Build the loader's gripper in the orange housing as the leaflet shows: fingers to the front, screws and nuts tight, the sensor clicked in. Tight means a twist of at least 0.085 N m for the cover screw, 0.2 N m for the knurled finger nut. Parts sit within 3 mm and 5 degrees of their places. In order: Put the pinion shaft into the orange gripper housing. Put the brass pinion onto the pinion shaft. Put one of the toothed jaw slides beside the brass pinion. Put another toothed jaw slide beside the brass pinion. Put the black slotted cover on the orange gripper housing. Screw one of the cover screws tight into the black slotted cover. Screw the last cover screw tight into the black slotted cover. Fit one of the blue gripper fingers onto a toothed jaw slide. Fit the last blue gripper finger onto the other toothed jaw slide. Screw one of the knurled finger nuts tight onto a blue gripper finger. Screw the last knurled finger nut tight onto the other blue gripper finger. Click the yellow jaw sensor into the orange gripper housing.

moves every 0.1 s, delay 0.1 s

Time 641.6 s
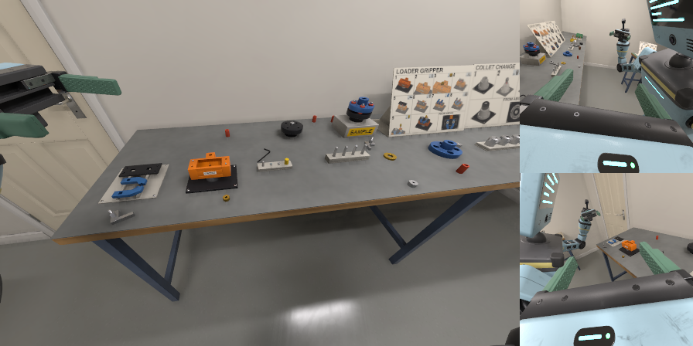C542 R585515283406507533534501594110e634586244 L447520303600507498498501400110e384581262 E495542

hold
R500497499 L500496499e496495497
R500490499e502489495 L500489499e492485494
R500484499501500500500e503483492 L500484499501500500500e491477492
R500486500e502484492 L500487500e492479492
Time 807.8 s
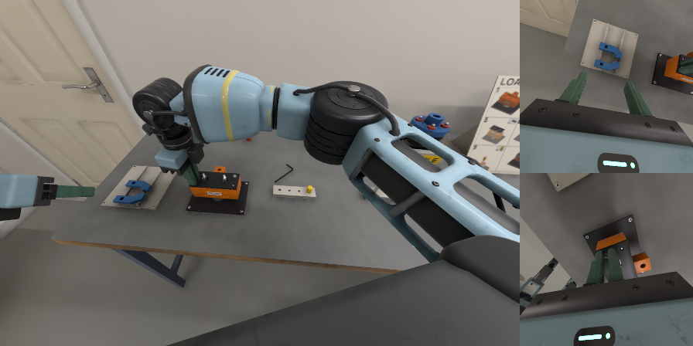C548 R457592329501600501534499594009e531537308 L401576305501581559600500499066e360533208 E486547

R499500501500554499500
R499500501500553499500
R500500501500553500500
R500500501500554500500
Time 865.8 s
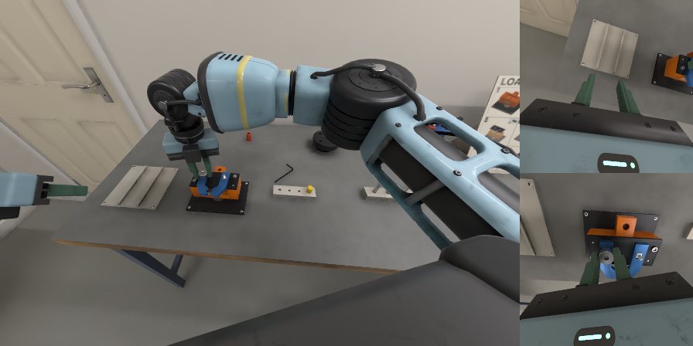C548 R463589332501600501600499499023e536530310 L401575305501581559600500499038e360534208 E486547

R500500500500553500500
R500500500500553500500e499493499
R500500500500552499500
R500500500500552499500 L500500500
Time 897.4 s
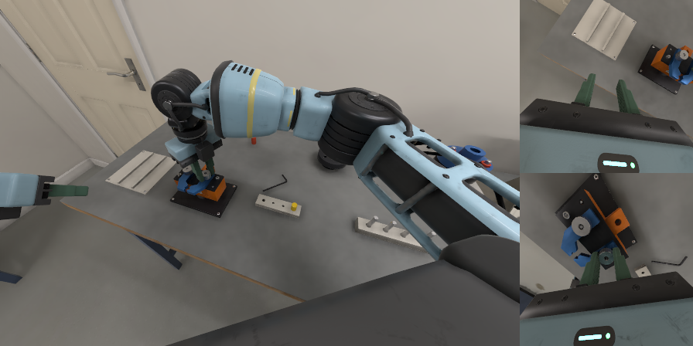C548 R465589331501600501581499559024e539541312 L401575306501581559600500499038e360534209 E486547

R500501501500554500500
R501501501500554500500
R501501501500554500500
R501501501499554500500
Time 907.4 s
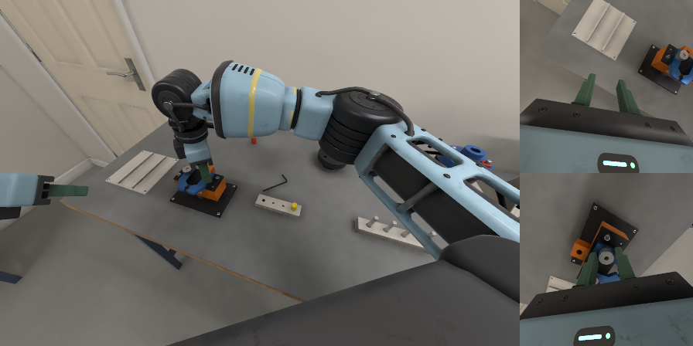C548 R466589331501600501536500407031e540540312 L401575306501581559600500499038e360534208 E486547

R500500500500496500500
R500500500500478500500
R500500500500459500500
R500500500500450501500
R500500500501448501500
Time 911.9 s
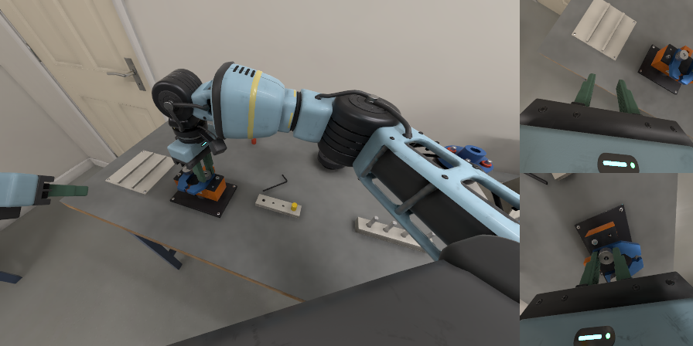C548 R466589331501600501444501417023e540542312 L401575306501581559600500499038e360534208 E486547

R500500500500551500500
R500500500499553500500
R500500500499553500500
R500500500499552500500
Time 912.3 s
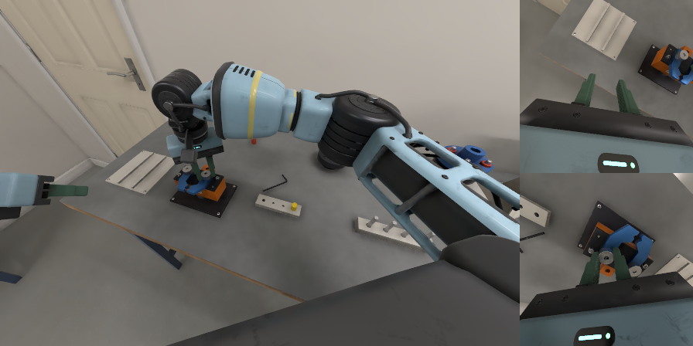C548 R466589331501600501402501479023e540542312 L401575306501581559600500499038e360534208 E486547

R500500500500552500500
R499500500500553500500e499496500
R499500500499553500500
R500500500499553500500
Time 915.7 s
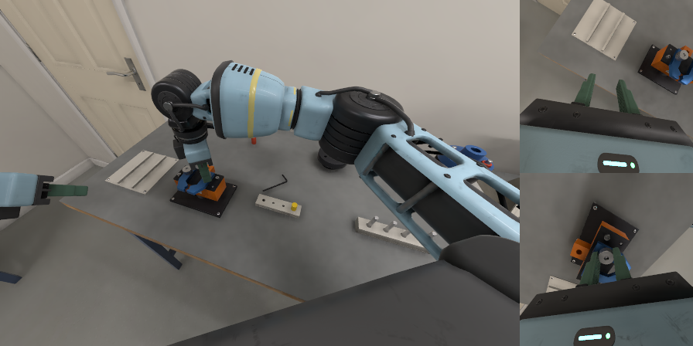C548 R466589331501600501536501407023e540540312 L401575305501581559600500499038e360534208 E486547

hold
hold
R500500500500496500500
R500500500500478500500
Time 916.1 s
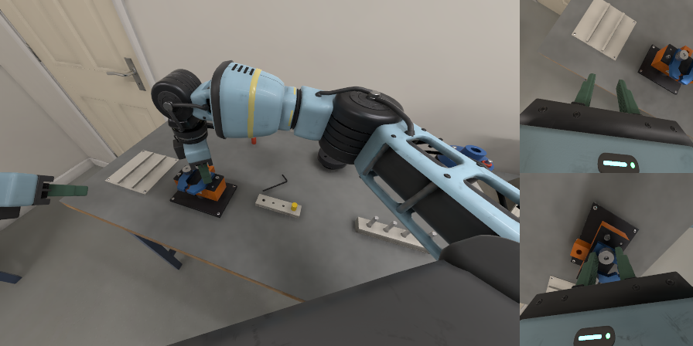C548 R466589331501600501536501407031e540540312 L401575305501581559600500499038e360534208 E486547

R500500500500459500500
R500500500500449501500
R500500500500447501500
R500500500501447500500
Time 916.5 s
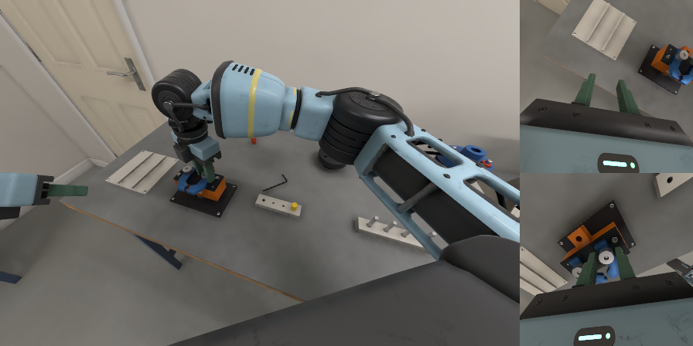C548 R466589331501600501588500452031e540541312 L401575305501581559600500499038e360534208 E486547

R500500500501448500500
R500500500501448500500
R500500501500447500500
R500500500500447500500
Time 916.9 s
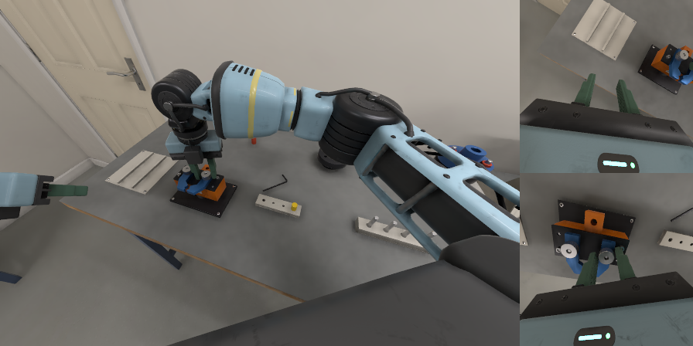C548 R466589331501600501596499527031e539541312 L401575305501581559600500499038e360534208 E486547

R500500500500447501500
R500500500500448501500
R500500500501448500500
R500500500501447500500
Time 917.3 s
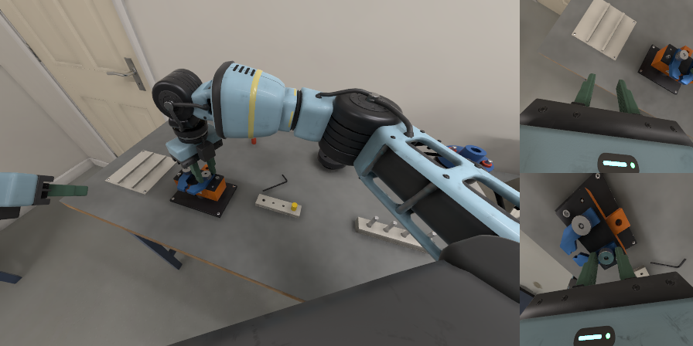C548 R466589331501600501558499581031e540541312 L401575305501581559600500499038e360534208 E486547

R500500500500451500500
R500500500500469500500
hold
R500500500500498500500
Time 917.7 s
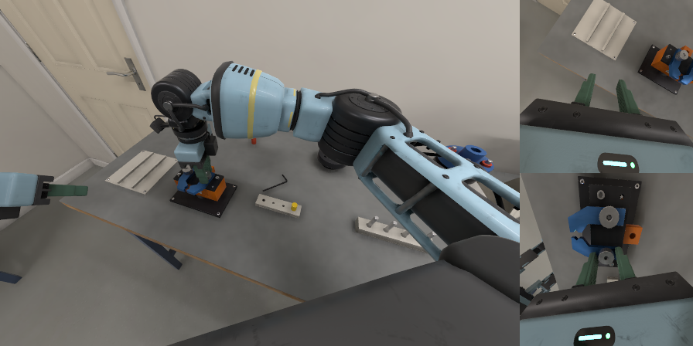C548 R466589331501600501505499600031e539541312 L401575305501581559600500499038e360534208 E486547

hold
hold
R500500500500479500500
R500500500500457501500
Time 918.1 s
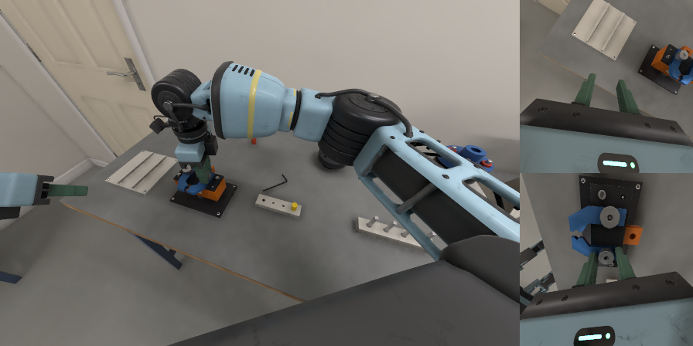C548 R466589331501600501493499600031e539541312 L401575305501581559600500499038e360534208 E486547

R500500500500448501500
R500500500501448500500
R500500500501447500500
R500500500500447500500
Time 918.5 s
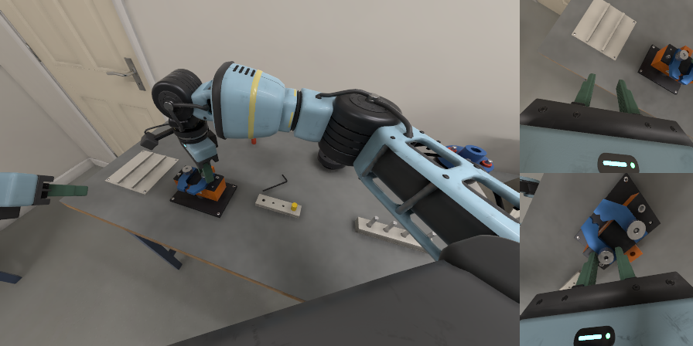C548 R466589331501600501425500566031e540541312 L401575305501581559600500499038e360534208 E486547

R500500500500448500500
R500501500500448500500
R500501500500447500500
R500500500500447500500
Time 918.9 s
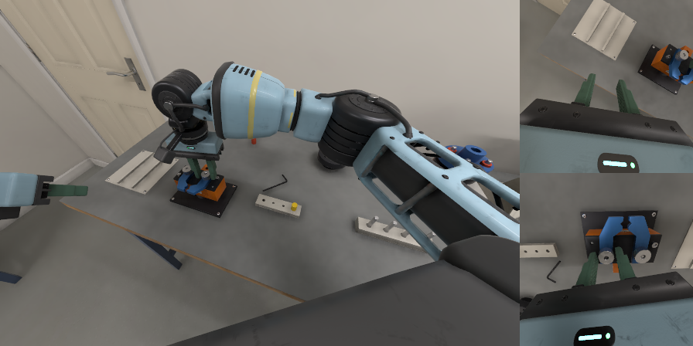C548 R466590331501600501400501495031e540542312 L401575305501581559600500499038e360534208 E486547

R500500500501447501500
R500500500501447501500
R500500500500448500500
R500500500500451500500
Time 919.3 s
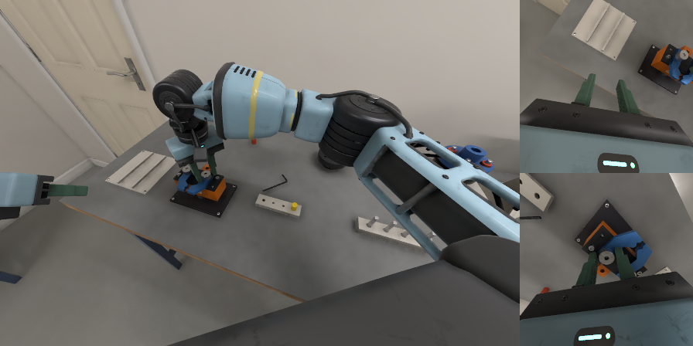C548 R466589331500600501426501433031e540542312 L401575305501581559600500499038e360534208 E486547

R500500500501469500500
R500500500501488500500
hold
hold
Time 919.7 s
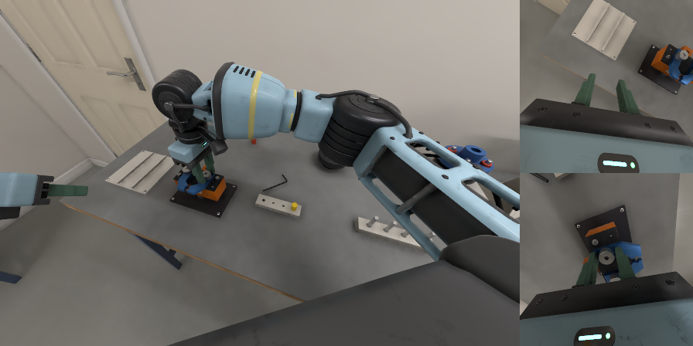C548 R466589331501600501456501410031e540542312 L401575305501581559600500499038e360534208 E486547

R500500500500501500469
hold
hold
hold
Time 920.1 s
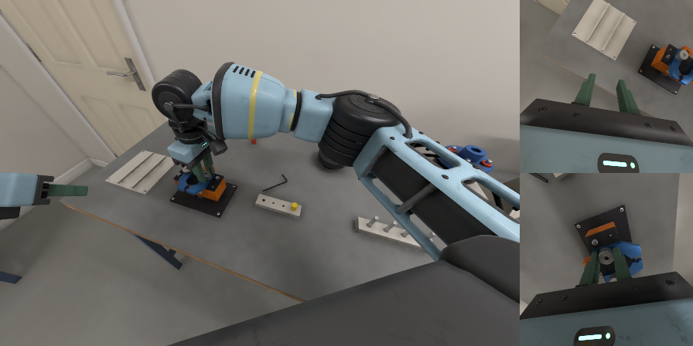C548 R466589331501600501456501410024e540542312 L401575305501581559600500499038e360534208 E486547

R500500500500503500500
R500500500499521500500
R500500500499541500500
R500500500499551499500
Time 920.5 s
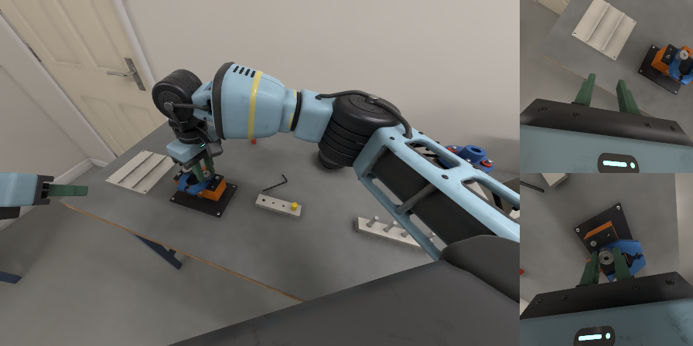C548 R466589331500600501438501422024e540542312 L401575305501581559600500499038e360534208 E486547

R500500500500553499500
R500500500500553500500
R500500500500553500500
R500500500499553500500e499497500
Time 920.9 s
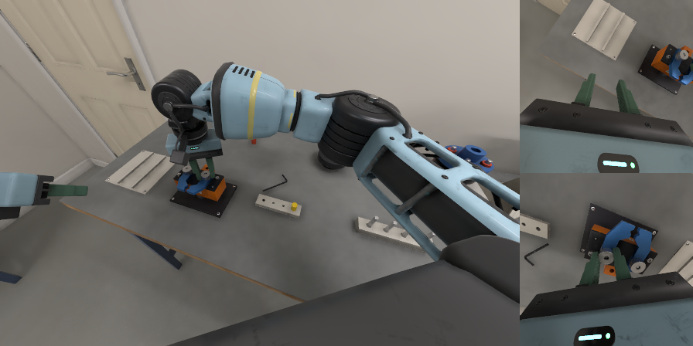C548 R466589331501600501401501488024e540542312 L401575305501581559600500499038e360534208 E486547

R500500500499552500500
R500500500499552500500
R499500500500553500500
R499500500500553500500
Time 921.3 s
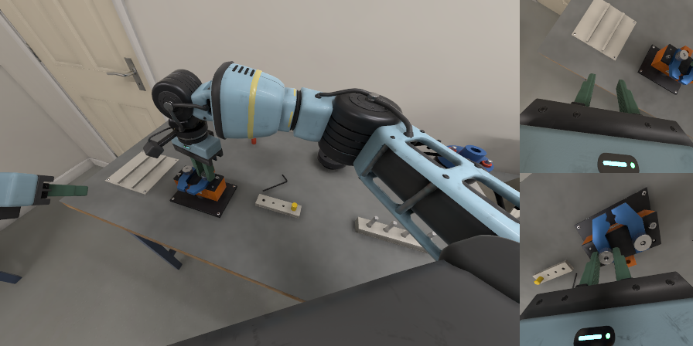C548 R466589331501600501427500568024e539541312 L401575305501581559600500499038e360534208 E486547

R499500500500553500500
R500500500499553500500
R500500500499549500500
R500500500500531501500
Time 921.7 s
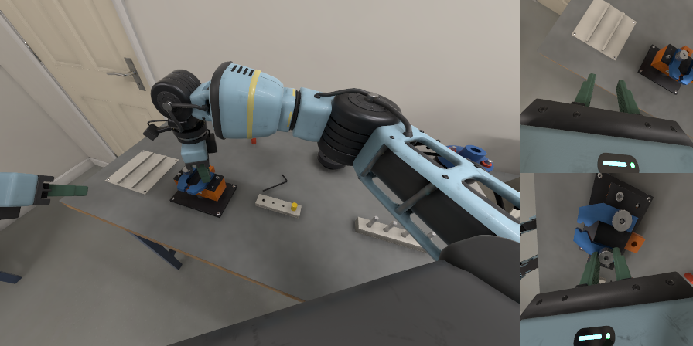C548 R466590331501600501486499599024e539541312 L401575305501581559600500499038e360534208 E486547

hold
R500500500500502500500
hold
hold
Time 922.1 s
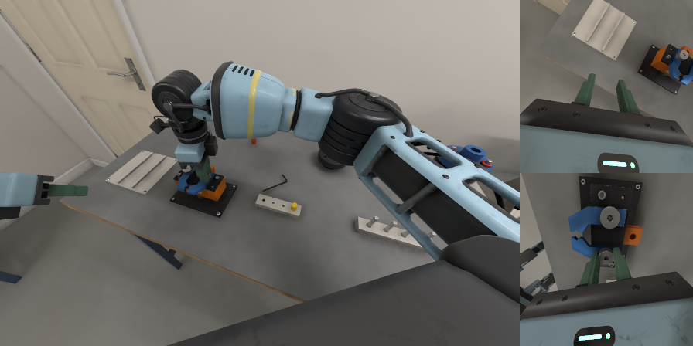C548 R466590331501600501505499600024e540541312 L401575305501581559600500499038e360534208 E486547

R500500500500521500500
R500500500500543500500
R500500500500552500500
R500500500500552500500
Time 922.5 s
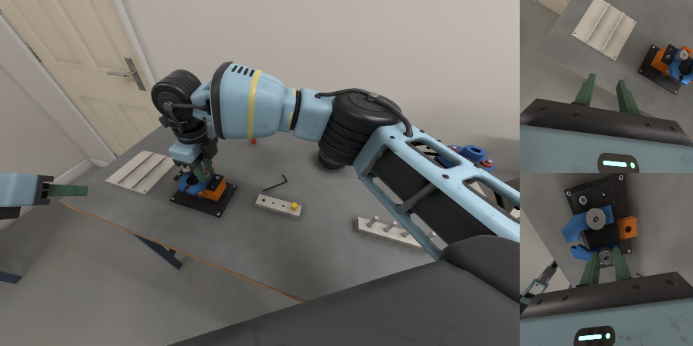C548 R466590331501600501552499585024e539541312 L401575305501581559600500499038e360534208 E486547

R500500501499552500500
R500500501499553500500
R500500500500553500500
R500500500500553500500
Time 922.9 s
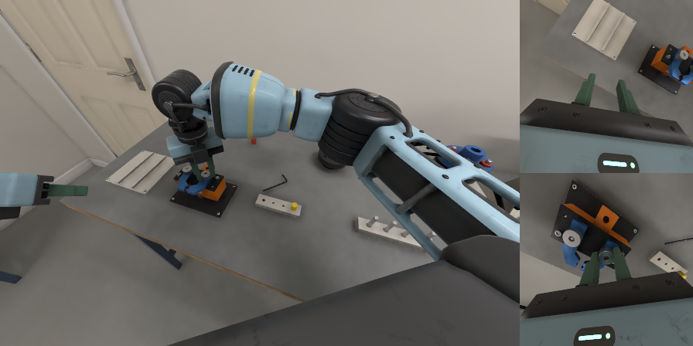C548 R466590331501600500594499534024e539541312 L401575305501581559600500499038e360534208 E486547

R500500501500553500500
R500500501500553500500
R500500500500552500500
R501500500500552500500
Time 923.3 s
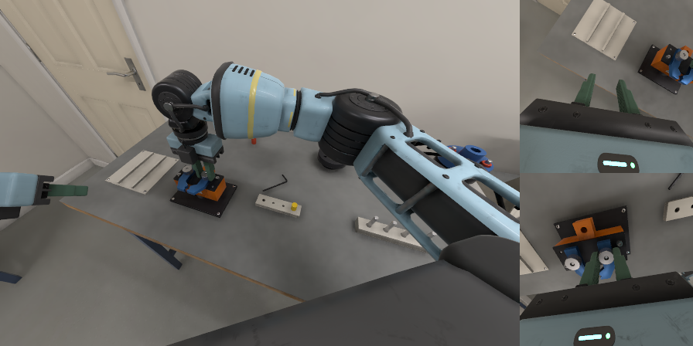C548 R465590331501600501586500449024e540541312 L401575305501581559600500499038e360534208 E486547

R501500500499553500500
R501500500499550500500
R501500500500531500500
R500500500500511499500
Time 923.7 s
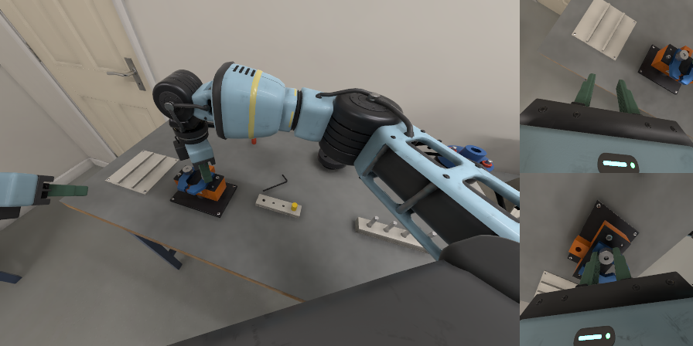C548 R466590331500600501538501407024e540541312 L401575305501581559600500499038e360534208 E486547

hold
R501500500500500500500
hold
hold
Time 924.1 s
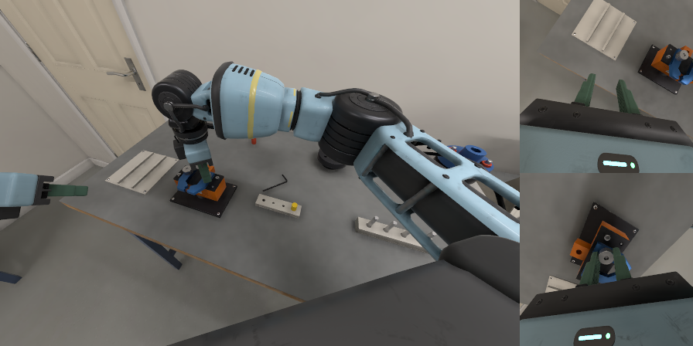C548 R466590331501600501536500407024e540541312 L401575305501581559600500499038e360534208 E486547

R500500500500500500510
R500500500500500500507
hold
hold
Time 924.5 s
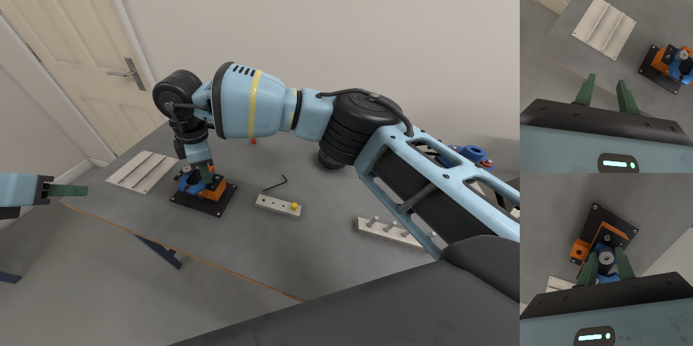C548 R466590331500600501536500407031e540541312 L401575305501581559600500499038e360534208 E486547

R500500500500496500500
R500500500500478500500
R500500500501459500500
R500500500501450500500
R500500500501448500500
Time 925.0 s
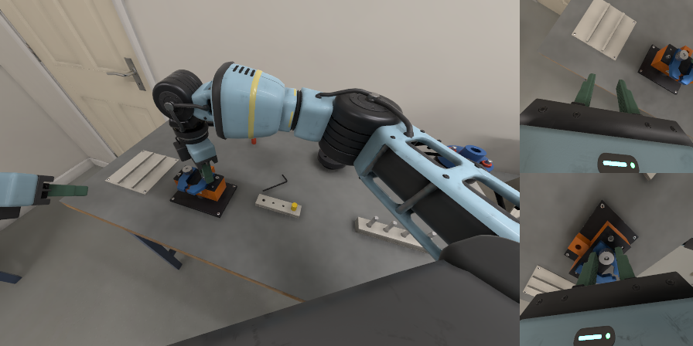C548 R466590331501600501570500429031e540541312 L401575305501581559600500499038e360534208 E486547

R499500500500447500500
R499500500500447500500
R500500500500447501500
R501500500500448501500
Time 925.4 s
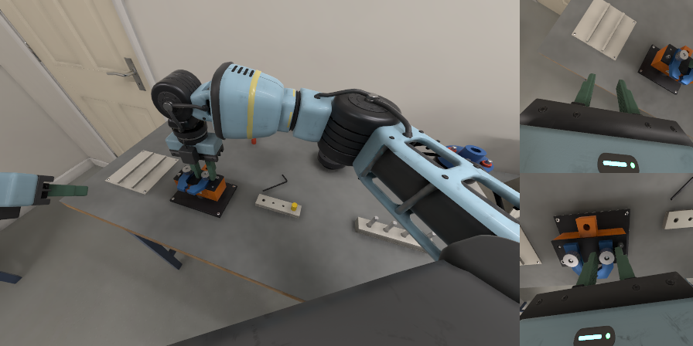C548 R466590331501600501600499498031e540541312 L401575305501581559600500499038e360534208 E486547

R501500500501448500500
R500500500501447500500
R499500500500447500500
R499500500500448500500
